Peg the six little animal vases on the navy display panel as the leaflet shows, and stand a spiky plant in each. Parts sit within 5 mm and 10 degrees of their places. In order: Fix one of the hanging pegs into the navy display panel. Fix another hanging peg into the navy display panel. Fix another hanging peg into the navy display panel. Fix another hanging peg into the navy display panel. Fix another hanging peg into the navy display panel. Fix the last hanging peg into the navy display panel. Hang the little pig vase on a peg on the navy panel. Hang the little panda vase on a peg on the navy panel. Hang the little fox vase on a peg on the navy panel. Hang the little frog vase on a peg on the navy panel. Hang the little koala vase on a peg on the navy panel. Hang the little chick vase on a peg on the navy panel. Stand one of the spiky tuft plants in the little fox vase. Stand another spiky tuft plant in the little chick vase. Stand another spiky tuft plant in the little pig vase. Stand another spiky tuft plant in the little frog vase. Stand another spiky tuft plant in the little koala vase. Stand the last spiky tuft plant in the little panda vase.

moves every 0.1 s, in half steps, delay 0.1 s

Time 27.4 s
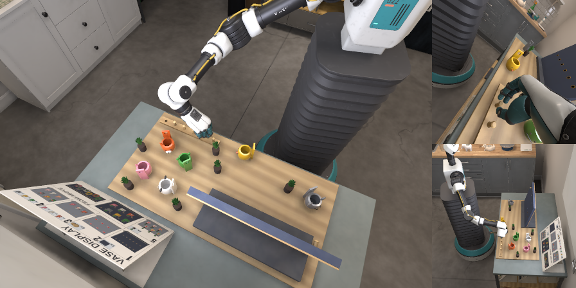C560 R483718392500600500589500455011t515533624i524559626m506559626r490540566l479539560e516646450

R503506499t500504500i500493500m500494500
Rt500505500i500494499m500494499
Rt500501499i500497499m500499499
Rt500506498i499497498m500498498r500500499l500500499
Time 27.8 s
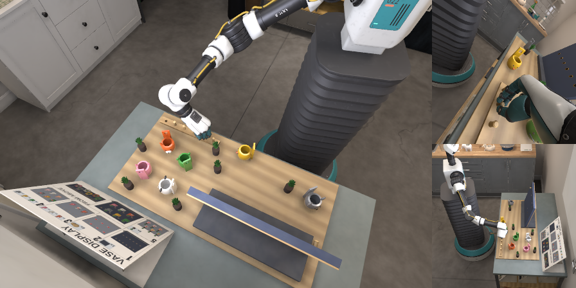C560 R483719391500600500589500455003t515535625i524553626m506554626r490540566l479539560e516646449

Rt501509497i499496498m500497498r500500497l500500497
Rl501500497
R504496502r500500497
Ri498495499m500496499r500500497l501501497
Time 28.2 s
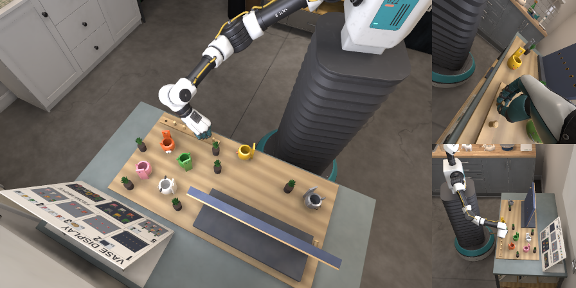C560 R483719391500600500589500455001t515538624i524553625m506554625r490540563l479539557e516646449

hold
R502494501r500500497l500500498
R502482501t501507498i499494498m500496498r500500497l500500498
R503466499
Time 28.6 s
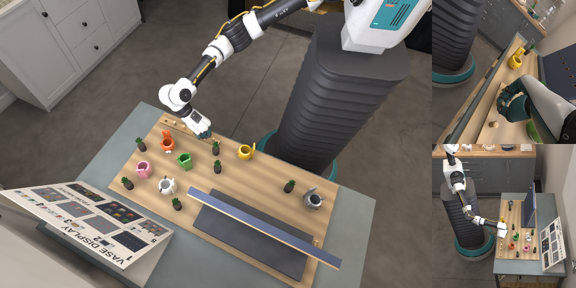C560 R483718391500600500589500455001t515538624i524553626m506554625r490540559l479540554e516646450

R500452485496496505500
R500444465487494509500r500501498l500501499
R503438444480492515500
R508434429477490518500
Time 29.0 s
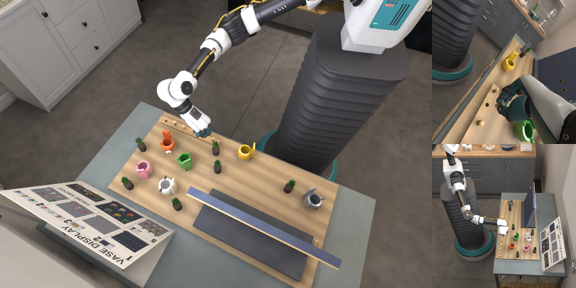C560 R483708384494599492591502458000t515537624i524552626m506553625r491541557l479541552e513641453

R517438418471490520500r499501499l500501499
R528444414469490521500
R540456415469490521500
R547468416468490518500r500502499
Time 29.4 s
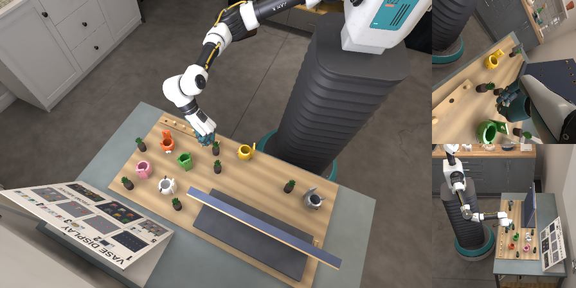C560 R486697368482595473593507463000t515537624i524552626m506553625r490541556l478542551e512639454

R555476417466490517500
R557482423466490517500
R559488428466490517500
R560492430466490517500
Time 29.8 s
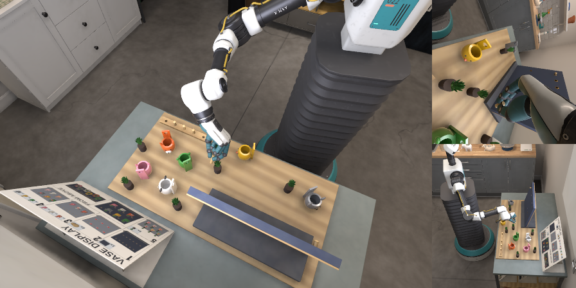C560 R497693348472581448594512469000t515537624i524552626m506553625r490543556l478542551e517647452

R563496434465492519500
R564498437466492517500
R564500441466494517500
R564500441464494517500
